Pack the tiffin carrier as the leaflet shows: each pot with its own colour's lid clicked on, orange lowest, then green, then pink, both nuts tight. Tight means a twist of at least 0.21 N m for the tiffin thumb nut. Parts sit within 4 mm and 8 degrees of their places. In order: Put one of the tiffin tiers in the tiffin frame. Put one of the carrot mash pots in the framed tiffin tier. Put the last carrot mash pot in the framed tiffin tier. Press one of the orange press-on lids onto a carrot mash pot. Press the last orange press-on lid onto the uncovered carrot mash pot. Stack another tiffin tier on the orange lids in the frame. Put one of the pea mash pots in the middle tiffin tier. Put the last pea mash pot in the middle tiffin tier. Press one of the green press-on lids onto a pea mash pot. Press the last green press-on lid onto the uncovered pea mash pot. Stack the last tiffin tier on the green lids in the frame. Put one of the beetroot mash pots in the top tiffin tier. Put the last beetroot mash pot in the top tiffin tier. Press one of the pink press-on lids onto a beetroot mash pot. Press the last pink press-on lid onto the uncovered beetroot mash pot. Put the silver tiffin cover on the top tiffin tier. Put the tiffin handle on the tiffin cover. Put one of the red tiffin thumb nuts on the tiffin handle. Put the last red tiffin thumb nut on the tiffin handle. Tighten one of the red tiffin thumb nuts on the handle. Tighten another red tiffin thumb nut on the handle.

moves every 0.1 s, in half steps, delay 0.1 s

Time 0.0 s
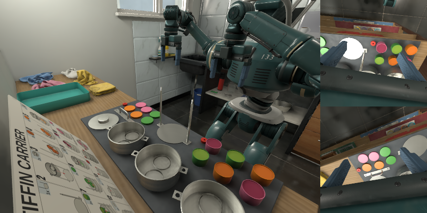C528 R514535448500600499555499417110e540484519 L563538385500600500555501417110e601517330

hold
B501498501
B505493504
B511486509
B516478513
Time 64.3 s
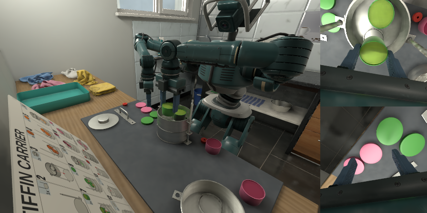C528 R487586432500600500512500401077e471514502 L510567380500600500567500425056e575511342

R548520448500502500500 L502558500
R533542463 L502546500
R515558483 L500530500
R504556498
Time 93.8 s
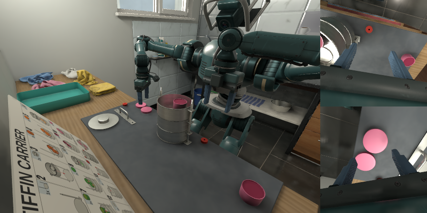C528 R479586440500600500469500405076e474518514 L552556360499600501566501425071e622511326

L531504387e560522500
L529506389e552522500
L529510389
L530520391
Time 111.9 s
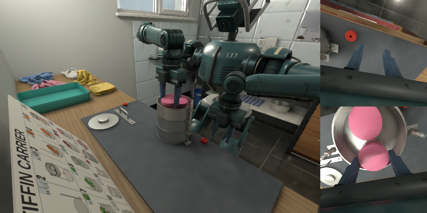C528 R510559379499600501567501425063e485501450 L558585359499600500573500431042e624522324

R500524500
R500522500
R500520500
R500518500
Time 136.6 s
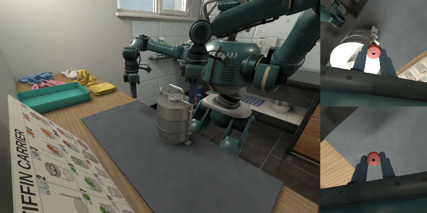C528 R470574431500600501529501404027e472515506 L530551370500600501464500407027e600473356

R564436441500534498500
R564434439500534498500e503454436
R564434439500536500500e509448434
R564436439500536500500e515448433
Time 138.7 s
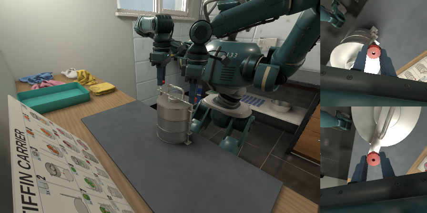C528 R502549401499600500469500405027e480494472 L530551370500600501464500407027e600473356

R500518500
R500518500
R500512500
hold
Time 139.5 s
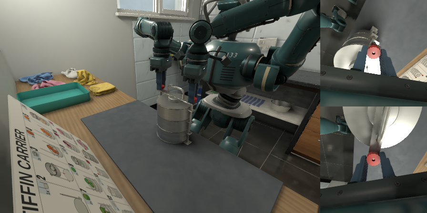C528 R502552401500600501441500419027e480493472 L530551370500600500436500423027e600475352

R500500498500616500500e520470503 L500502500500616500500
R500500498500616500500 L500502500500616500500
R500500498500616500500 L500502500500616500500
R498502498500614500500e522468501 L498502500502618500500
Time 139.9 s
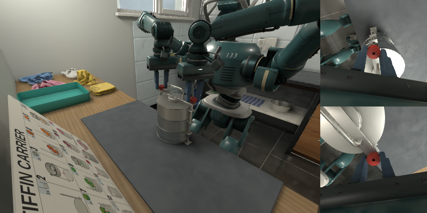C528 R502552401500600501400500490027e484487473 L530551370500600500400500496027e600483345

R498502498500614500500 L498502500502616500500
R498502498500614500500 L498502500500614500500e495526480
R498502498500614500500 L498502500500614500500
R498502498500614500500e534466497 L498502500502616500500
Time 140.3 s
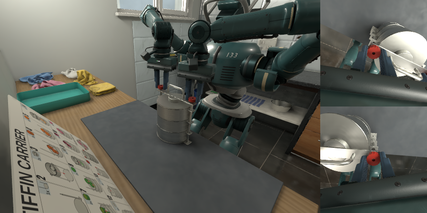C528 R503552401500600500426500567027e489481473 L530551370500600499430500571027e599489341

R498502498500616500500 L498502500502616500500
R498502500500616500500e528474495 L498502500500616500500
R498502500502614500500e514488495 L496502502500614500500
R496502500502616500500e502498498 L496502502502616500500
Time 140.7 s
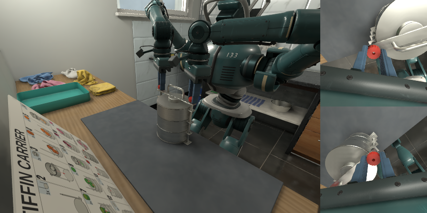C528 R503552400500600500501500600027e495475472 L530551370500600499507501600027e598495337

R496502500500614502500e498502498 L496502502502614500500
R498502500502614502500 L496502502502616500500
R498502500502614500500 L498504502502616500500e494522492
R498502502502616500500 L498504502502616500500
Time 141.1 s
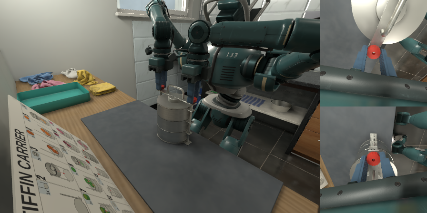C528 R502552400500600500574500567027e497473471 L530551370499600499578501562027e597500335

R498502502502600500514 L496502502502600500514
R498502502500522500508 L498502502502522500508
R498502502500438500500 L498502502500438500500
R498502502500394500500 L498500502500394500500e504474510
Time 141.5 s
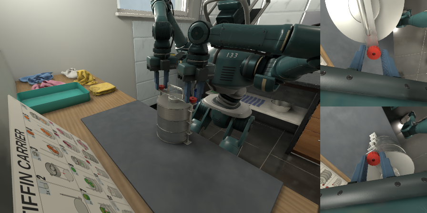C528 R502552400500600500586500550027e500472471 L530552370499600500589501546035e596502334

R498502502500382500500 L498500502500386500500
R498502502500382500500 L500500500500384500500
R498502500500382500500 L500500500500384500500
R500500498500384500500 L500500500500386500500e507472514
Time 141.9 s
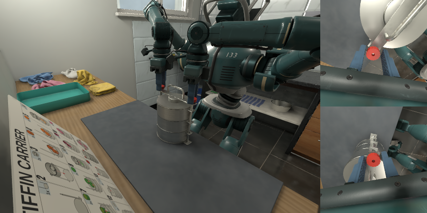C528 R502552401500600500519500598035e491479472 L530552370500600500525500597035e597497336

R500498500500386500500 L500500500500386500500
R500498500500386500500e476528501 L500500500498386500500
R500500500498386500500 L500500500498386500500
R500500500500386500500 L502500500500386500500
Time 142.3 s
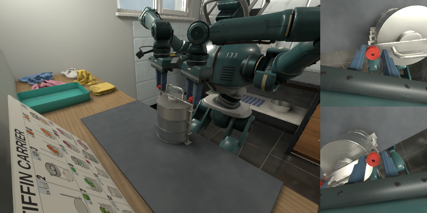C528 R502552400500600500440500580035e485486473 L530552370500600500446500584035e598491339

R500500500500384500500 L500500500500384500500e507468520
R500500498500384500500 L500500498500384500500
R500500500500386500500e484526499 L500498500498386500500
R500500500500386500500 L500500500498384500500
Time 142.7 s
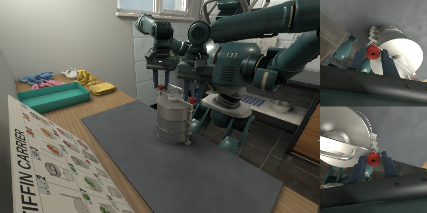C528 R502552400500600501400500509035e481492472 L530552370500600500401500515035e599484344

R500500500500386498500 L500500500500386500500
R498502500500386498500e486524497 L500500500500386500500e503466530
R498502500500386500500 L500500500500386500500
R500500500500386500500 L500498500500386500500
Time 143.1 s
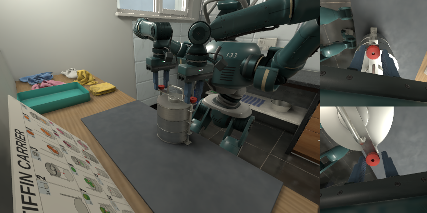C528 R502552400500600501426500433035e478497471 L530552370500600500422500437035e600478350

R502500500500400500486 L500500500500400500486e502468538
R500500500500478500500 L500500500500478500500
R500500500500562500500e508482504 L500500500500564500500
R500500498500606500500 L500500500500606500500
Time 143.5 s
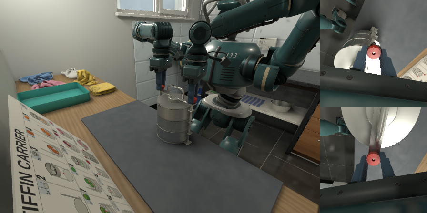C528 R502552401500600501441501419026e477499471 L530552370500600500436500423027e600476352

R500500498500616500500 L500500500500616500500
R500500498500616500492e514472503 L500500500500616500500
R500500498500618502500 L500500500502616500490
R500500498500616502500 L500500500502612500500
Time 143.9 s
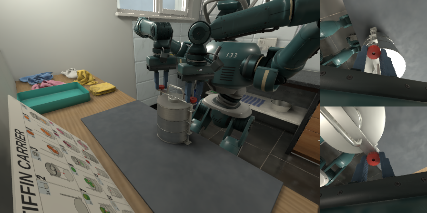C528 R502552401500600501401500489026e480493472 L530552370500600500400500497027e599483345

R498500498500610500500 L498500500500606500500
R498500498500570500504 L498500498500568500500
R498500498500528500500 L498500500500526500500
Re506492500
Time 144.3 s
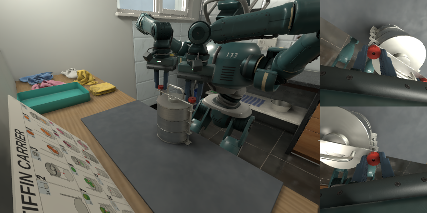C528 R502552401501600501408500540026e482491472 L530552370500600500411500546027e599487342

Le500494504
hold
L498500500
hold
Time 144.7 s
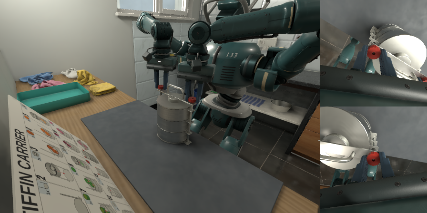C528 R502552401501600501409500540026e482490472 L530552370500600500411500546027e599487342

hold
R498500498498546502500 L498500500500546500500
R498500500500592502500 L500500500500592500500
R500500500500612502500 L500500500502612500500
R500500500500614500500e526466501 L498500500502614500500e495526486
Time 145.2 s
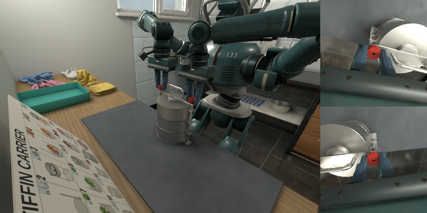C528 R503552401500600500442500581026e485486473 L530552370500600500447500585027e599491339

R498500500500614500500 L498498500500614500500
R498502500500614500500 L498500500500614500500
R500502500502616500500 L498500500502616500500
R500502500502614500500e536464495 L498500502500614500500e496522488
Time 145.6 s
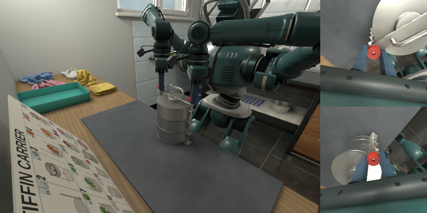C528 R502552400500600500521500598025e490479473 L530552370500600500527500596027e597497336

R500502500502614500500 L498500502500614500500
R500502502502616502500 L498500502502616500500
R500502502502616500500 L498500502502616500500
R500502502500600500515 L498500504502600500514e492516496
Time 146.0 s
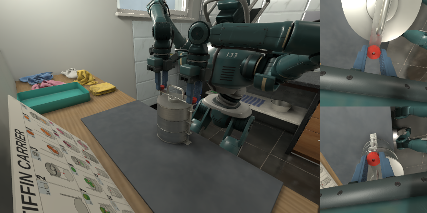C528 R502552400500600500587500550025e499472471 L530552369499600499589501545027e596502334

R500502502500522500510 L498500504500524500508
R500500500500436500500 L498500502500438500500
R498498500500394500500 L500500500500394500500
R498500500500384500500 L500500500500384500500e506474510
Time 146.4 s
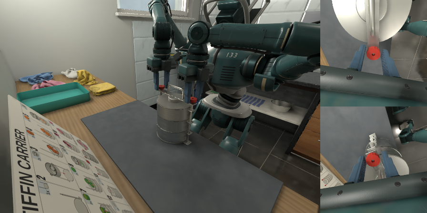C528 R502552401500600500574500568035e496474472 L530552370499600499578501563035e596500335

R500500500500384500500 L502500500500384500500
R500500500500386500500 L500500500500386500500
R498500498500386500500e472530503 L500500500500386500500e507474514
R498500500500386500500 L500500500500386500500
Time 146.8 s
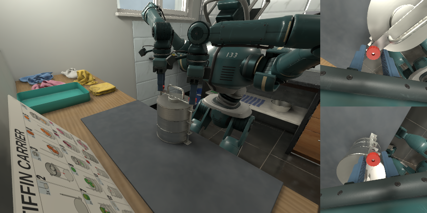C528 R502552401500600501499499600035e489481472 L530552370500600500505500600035e597495337

R500498500500386500500 L500498500500384502500
R500500500500386498500 L500498500500386500500
R500500500500386498500e478528501 L502500500500386500500e505468520
R500500500498386500500 L500500500498386500500
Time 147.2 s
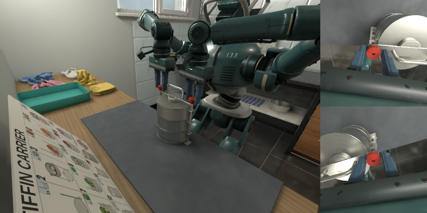C528 R502552401500600501425500566035e483488472 L530552370500600500429500570035e599489340

R500500500498386500500 L500500500498386500500
R500502500500384500500 L500500500500384500500
R500500500500386500500e486524497 L500500500500384500500e505468526
R500500500500386500500 L500500500500386500500
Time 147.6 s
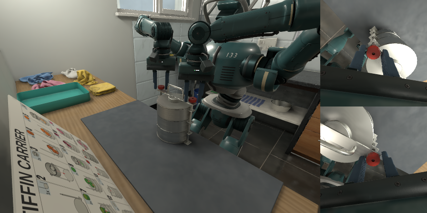C528 R502552401500600501401500489035e480494472 L530552370500600500400500494035e600483345

R500500500500386500500 L500498500500386500500
R500500500500386500500 L500500500500386500500
R500500500500386500500e490520496 L500500500500386500500
R500500500500400500486 L500500500500400500486e500464540
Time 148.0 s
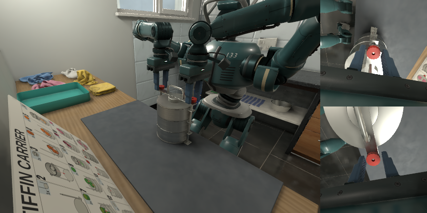C528 R502552401500600501442500419035e477499471 L530552370500600500437500422035e600476351

R500500500500478500500 L500500500500478500500
R500500500500562500500 L500500500500562500500
R500500500500606500492 L500500500500606500500
R500500500500614500500e514472503 L500500500500616500500
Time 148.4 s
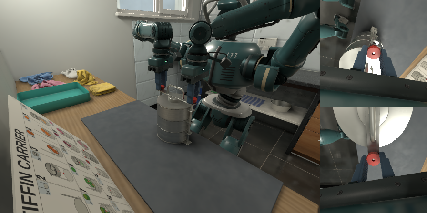C528 R502552401500600501425500434026e477498471 L530552370500600500421500438027e600477350

R500500500500614500500 L500500500500616500500
R500500500500616500504 L500500500500616500490
R500500500500614500500e516472503 L500500500500614500500
R500500498500614500500 L500500500502614500500
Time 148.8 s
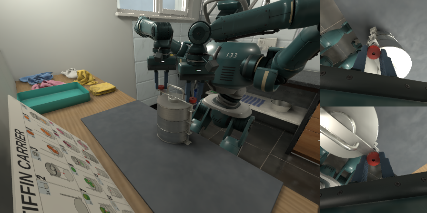C528 R502552401500600500401500511026e480492472 L530552370500600500402500517027e600485344

R500500500500616500500 L500500500502614498500e495526480
R498502500500616500500 L500500500500614500500
R498502500502616500500e524468499 L500500500500616500500
R498502500502614500500 L500500500500614500500
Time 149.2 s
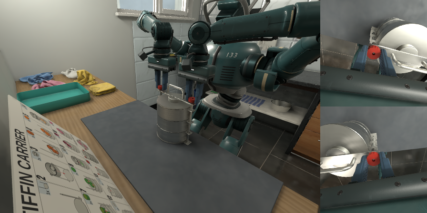C528 R502552401501600500442500581025e484486473 L530552370500600500447500585027e599491339

R498502500502614502500 L500500502500616500500
R498502500502612502500 L500500502500614498500e494522488
R498502500502616502500 L498500502500614498500
R498502500500608502500 L498500502500608500500
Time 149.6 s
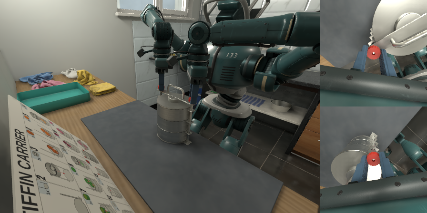C528 R502552400500600500521500598025e490480472 L530552370500600499527501596027e597496336

R498502500500568500500 L498500502502570500500
R498502502500526500500
hold
hold
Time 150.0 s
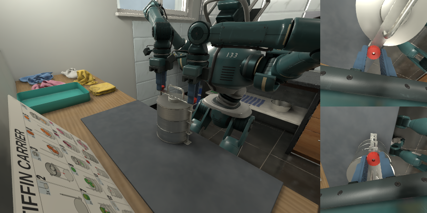C528 R502552400500600500550500587025e492477472 L530552370500600499555501584027e597499335

R500502502502546500500e520482495 L500500502502546500500
R500502502502592500500 L500500502502594500500
R500502502502612500500 L500500502502614500500e496520492
R500502502502598500514 L500500502500598498515
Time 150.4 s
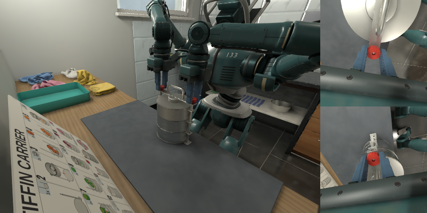C528 R502552400500600500587500550025e498472471 L530552370499600500590501544027e596502334

R500502502502522500510 L500500502500522498508
R500500500500438500500 L500502500502438500500
R498500500500394500500 L498500498500394500500e506478508
R500500500500384500500 L500500500500384500500
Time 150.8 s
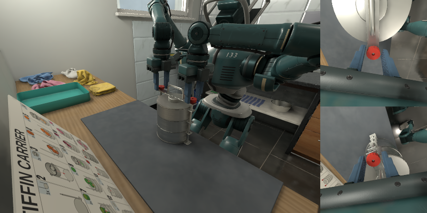C528 R502552401500600500574500568035e496475472 L530552370500600500577500563035e596500335

R500500500500384500500 L500498500500384500500
R500498498498386500500 L502500500500386500500e506474512
R500498498500386498500 L500500500498386500500
R500500500500384500500e474530501 L500500500498384500500
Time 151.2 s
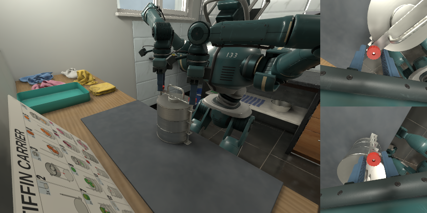C528 R502552400500600500499500600035e488482472 L530552370500600500505500600035e598495337

R500500500500386500500 L500500500500384502500
R500500500500386500500 L500500500500386502500e507470516
R500500500500386500500 L500500500500386500500
R500500500500386500500 L500500500500386500500
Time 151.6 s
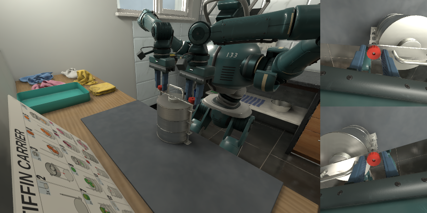C528 R502552400500600501425499566035e483488472 L530552370500600500429500570035e599489340

R500500500500386500500e484528499 L500500500500386500500e505470522
R500500500500386498500 L500500500500386500500
R500500500500386498500 L500498500500386500500
R498500500500386500500e486524497 L500500500500386500500
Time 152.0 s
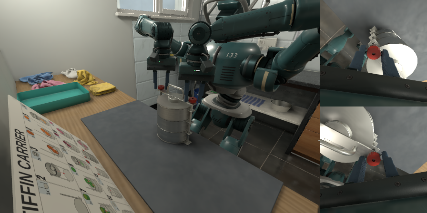C528 R502552401500600501401500488035e479495472 L530552370500600500400500494035e600483345

R498500500500386500500 L500500500500386500500
R500500500500386500500 L502500500500386500500
R500502500500386500500e490522496 L500500500500386500500e500464540
R500500500500402500486 L500500500500402500486
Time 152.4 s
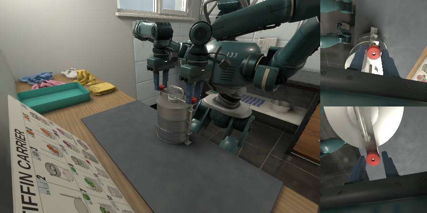C528 R502552400500600501442501419035e477500471 L530552370499600500437500422035e600476351

R502500500500478500500 L500498500500478500500
R500500500500562500500 L500500500500562498500
R500500500500606500500e510476506 L500500500500606498500
R500500500500616500500 L500500500500616500500
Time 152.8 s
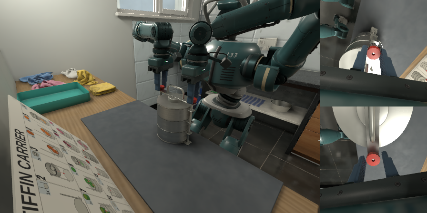C528 R502552401500600501425500434035e477498471 L530552370500600500421500438027e600477350

R502500500500614500500 L500500500502616500500e501532470
R500500498500614500500e514472505 L500500500502616500490
R500500500500614500493 L500500502502616500500
R500500500500614502500 L500500502500614500500
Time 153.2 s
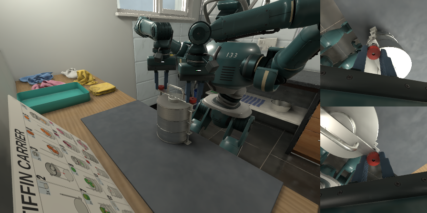C528 R502552401500600501401500511025e480493472 L530552370500600500402500518027e599484344

R500500500500614502500 L500500502500614500500
R500502498500616502500e522468503 L500500500500616500500
R500502500500616502500 L500500500500616498500
R500502500500614502500 L500500500500614498500e495524486
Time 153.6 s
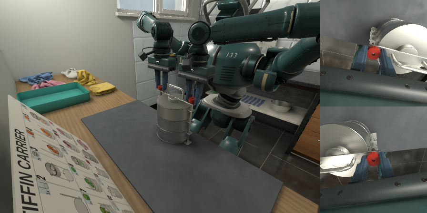C528 R503552401500600500442500581025e484487473 L530552370499600499447500585027e598491339

R498502500500614500500 L500500500502614498500
R500502500502614500500e528466497 L502500500500614500500
R500502500502616500500 L502500500500616500500
R500502500502616500500 L502500500502616500500
